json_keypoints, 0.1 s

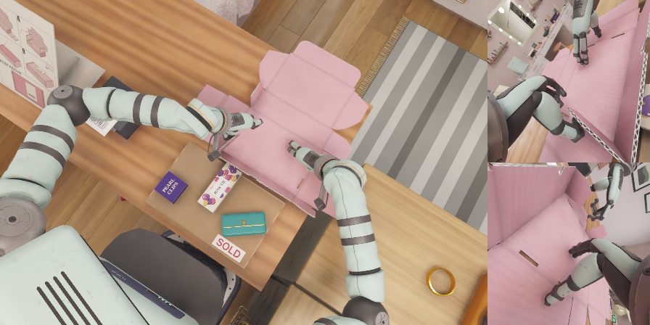R 547 -142 12, 26 -2 -97, 18 98 2, 81, tips 13 -10 103, 18 89 104, 3 90 105. L 513 36 43, 4 -1 -100, -82 57 -4, 31, tips 13 -10 91, 13 -69 92, 5 -37 63. Base. Camera 227 -119 976, 23 11 -97, 53 -85 2
{"right": {"points": [515.4, -139.2, 127.7, 537.6, -191.6, 10.7, 555.4, -92.6, 13.0], "thumb": [12.8, -10.5, 103.3], "index": [17.8, 88.6, 104.0], "middle": [3.0, 90.1, 105.4]}, "left": {"points": [509.1, 37.7, 162.7, 492.8, 50.5, 41.8, 534.1, 21.5, 43.7], "thumb": [13.3, -9.9, 90.7], "index": [12.9, -69.2, 91.7], "middle": [4.9, -36.8, 62.6]}, "base": [0.0, 0.0, 0.000]}

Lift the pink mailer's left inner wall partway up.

{"right": {"points": [516.2, -139.2, 113.3, 538.5, -188.3, -3.4, 554.4, -97.5, -2.1], "thumb": [20.3, 9.2, 107.1], "index": [21.3, 73.4, 107.1], "middle": [3.0, 90.3, 105.4]}, "left": {"points": [497.6, 78.5, 175.6, 495.1, 81.7, 53.0, 535.5, 52.3, 61.9], "thumb": [12.9, -9.1, 90.7], "index": [13.0, -68.8, 91.5], "middle": [4.9, -36.1, 62.2]}, "base": [-0.1, 0.0, 0.000]}
